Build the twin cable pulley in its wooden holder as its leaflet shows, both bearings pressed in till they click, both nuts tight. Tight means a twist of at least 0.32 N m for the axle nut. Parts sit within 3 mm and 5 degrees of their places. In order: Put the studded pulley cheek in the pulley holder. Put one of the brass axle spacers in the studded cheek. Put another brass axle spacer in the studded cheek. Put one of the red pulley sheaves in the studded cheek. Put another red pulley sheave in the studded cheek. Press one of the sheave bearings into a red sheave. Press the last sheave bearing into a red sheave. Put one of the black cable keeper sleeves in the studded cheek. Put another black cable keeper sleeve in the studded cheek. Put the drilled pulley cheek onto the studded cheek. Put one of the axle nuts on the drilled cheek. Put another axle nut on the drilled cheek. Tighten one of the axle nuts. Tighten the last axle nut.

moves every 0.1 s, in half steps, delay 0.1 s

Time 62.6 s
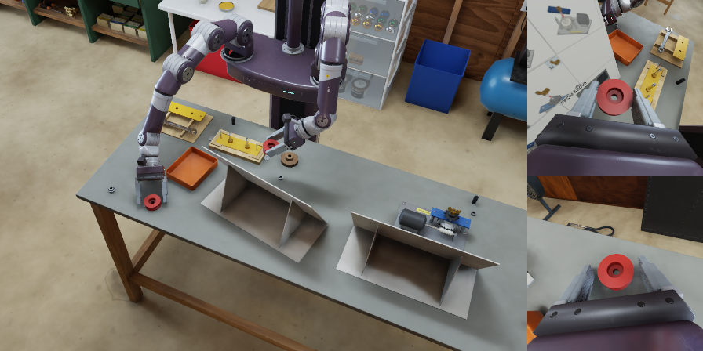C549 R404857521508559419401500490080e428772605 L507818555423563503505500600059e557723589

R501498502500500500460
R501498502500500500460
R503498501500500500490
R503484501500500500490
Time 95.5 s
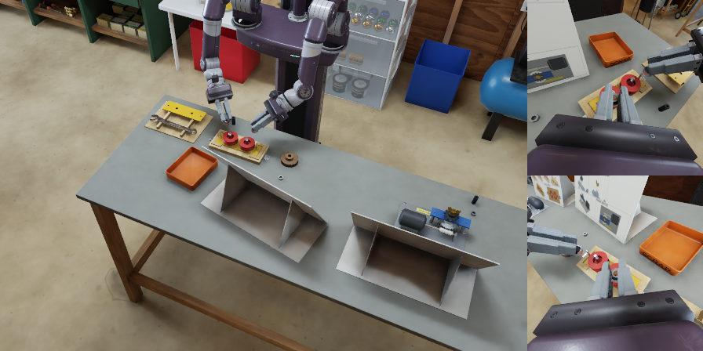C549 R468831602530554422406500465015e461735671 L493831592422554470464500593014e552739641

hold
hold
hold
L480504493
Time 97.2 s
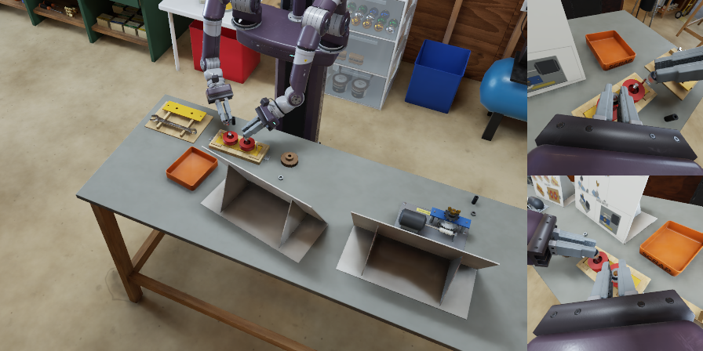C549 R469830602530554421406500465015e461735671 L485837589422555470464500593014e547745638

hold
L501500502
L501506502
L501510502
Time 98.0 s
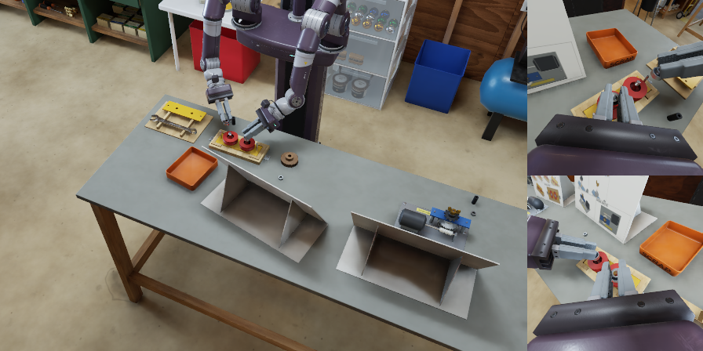C549 R469830602530554421406500465015e461735671 L486839589422554469463500593014e547748638

L503508501
L503510501
L501510502
L501508502
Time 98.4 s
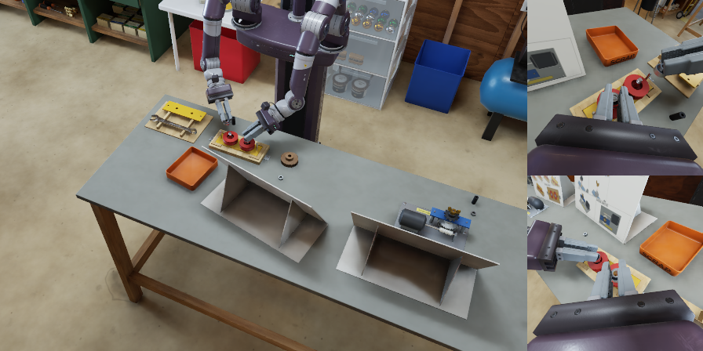C549 R469830602530554421406500465015e461735671 L486842589422554469464500593014e547750637

L501508504
L503510501
L503510501
L501508502
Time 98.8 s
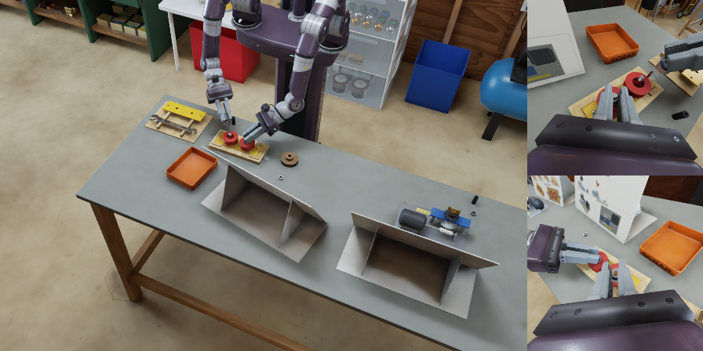C549 R469830602530554421406500465015e461735671 L486844589422554469463500593014e546752636

L501508502
L501510504
L501516504
L501520504
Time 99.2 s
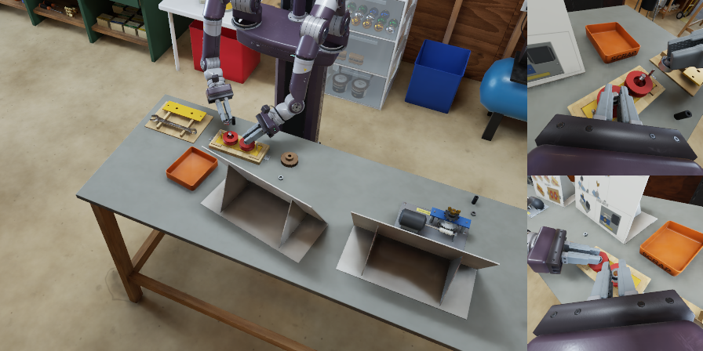C549 R469830602530554421406500465015e461735671 L486845589421553469463500593014e546753636

L503524503
L503528503
L501532504
L499500498500500500500
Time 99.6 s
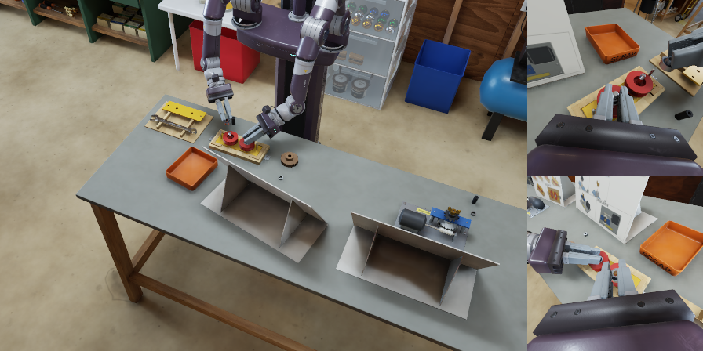C549 R469830602530554421406500465015e461735671 L486846589420551469464501593014e546755635

hold
L499500498501500497500
hold
hold
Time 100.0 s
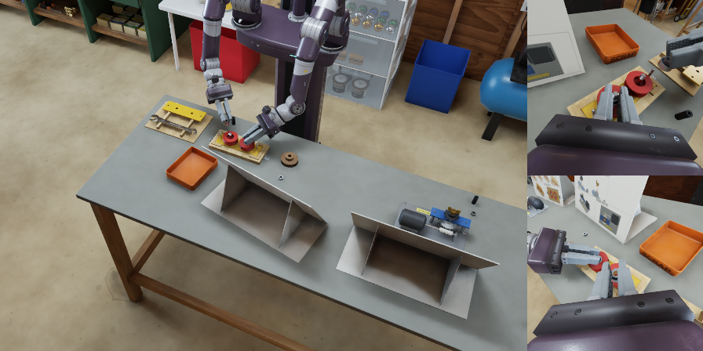C549 R468830602530554422406500465015e461735671 L486845589420552469464500593014e547754635

hold
L501498502500500500500
hold
hold
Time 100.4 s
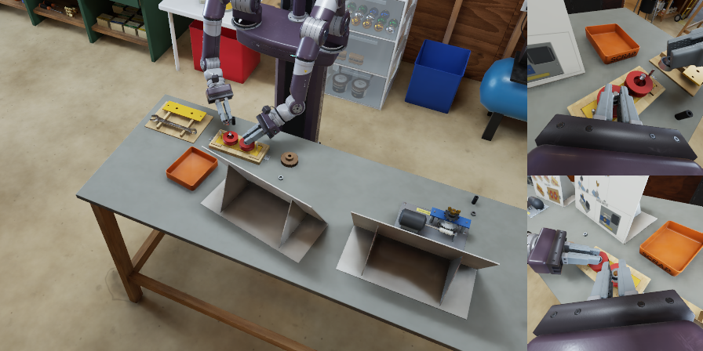C549 R469830602530554421406500465015e461735671 L486845589420552469464500593014e546754635

hold
L501498502500500500511
hold
hold
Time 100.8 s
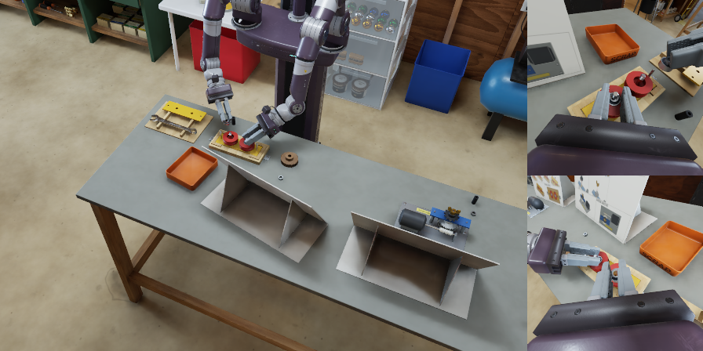C549 R469830602530554421406500465015e461735671 L486845589420552469464500593025e546754636

hold
R504502494 L501490502
R515506477 L500470500
R523512470 L503454497500498500500
R517516478 L514448491500496500500
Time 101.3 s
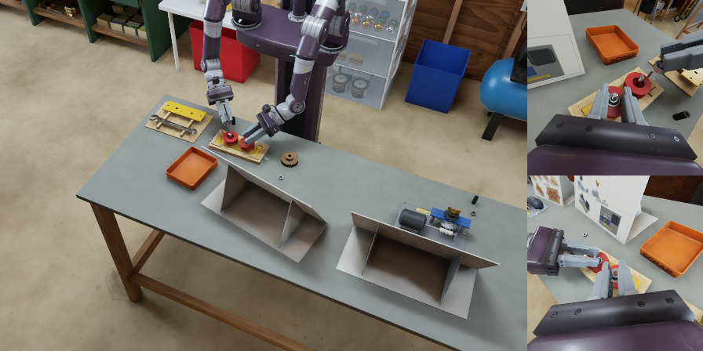C549 R470831599530554422407500464015e462736669 L485843589420552469464500593025e547752636

R507516491 L521456483500494500500
R502514499 L526474479500492500500
R500508500 L526492479500492500500
R501504502 L523498481500494500500
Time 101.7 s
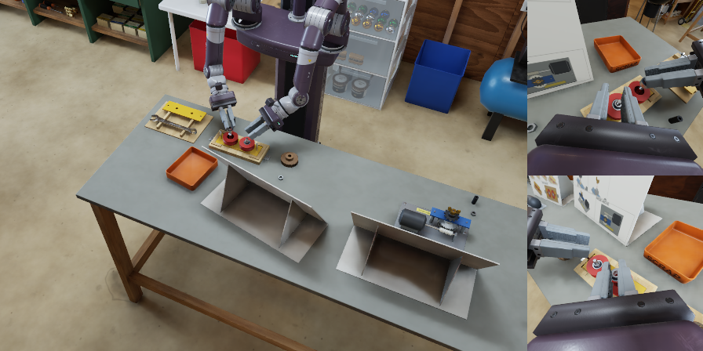C549 R472835596530554421407500465015e463740667 L489834586422552465460500592025e550745638

L518498485500496500500
L514498491498496501500
L509498496
hold
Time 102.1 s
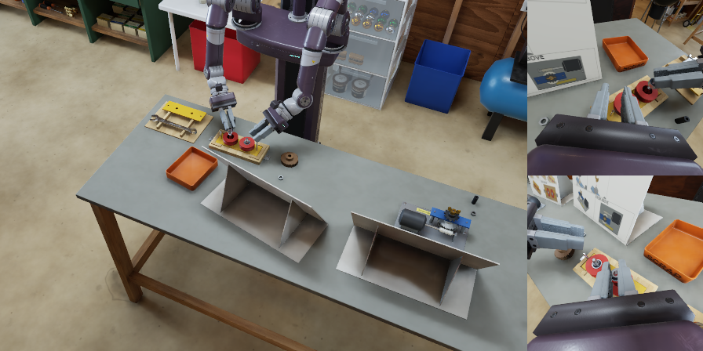C549 R472835596530554421406500465015e463741666 L493834582423552463456500590025e552745637

L501498502
hold
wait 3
R500500500498500501500
R498504501
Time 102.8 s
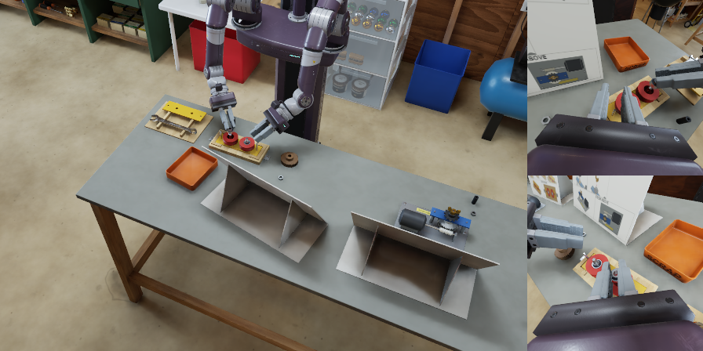C549 R472835596530554421406500465015e463741666 L494834582423551462456501590025e552745637

R499508503
R501508502
R501508502
R501510504
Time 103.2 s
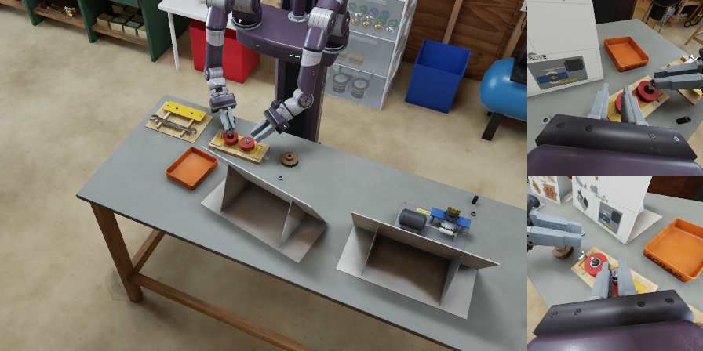C549 R472837596530554421407500465015e463742666 L494834582423551462456501590025e552745637

R501510504
R501510502
R501510502
R501508504
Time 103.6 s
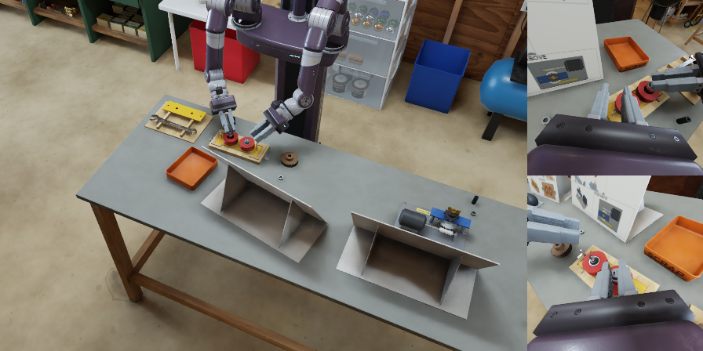C549 R472840596530554421406500465015e463744665 L494834582423551462456501590025e552745637

R501508504
R501510504
R500510504
R500510504
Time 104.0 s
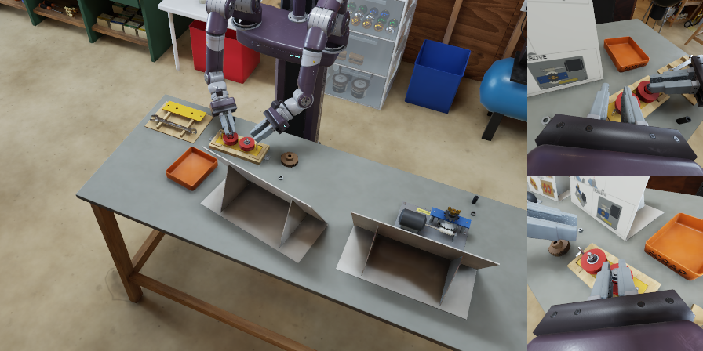C549 R472842596530554421406500465015e462746664 L494834582423551462456501590025e552745637

R501508502
R501508502
R501508502
R499510503
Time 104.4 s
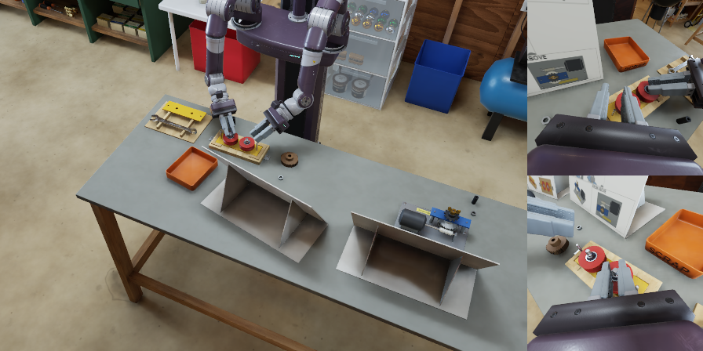C549 R472844596530554421407500465015e462748664 L494834582423551462456501590025e552745637

R500514504
R501520502
R501524502
R500526504
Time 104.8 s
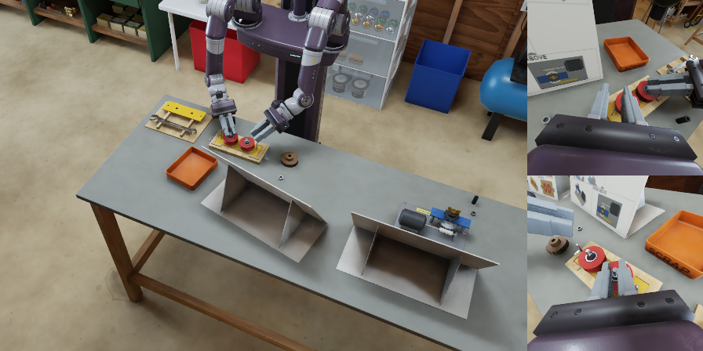C549 R472844596530552420407499464015e462750663 L494834582423551462456501590025e552745637

R500530504
R499500498500500500500
hold
hold
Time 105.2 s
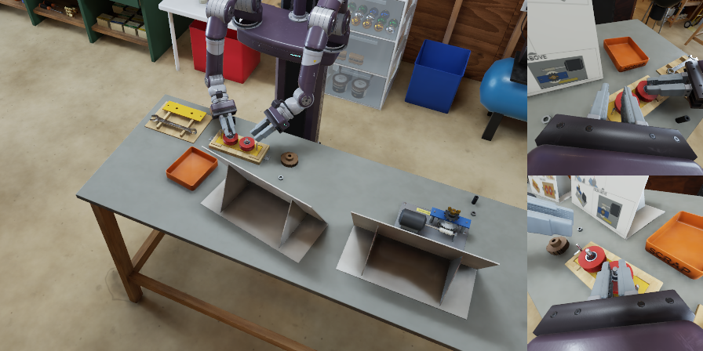C549 R472845596530551419407499464015e461751663 L494834582423551462456501590025e552745637

hold
hold
hold
R500500500500500500510 L500500500500500500511
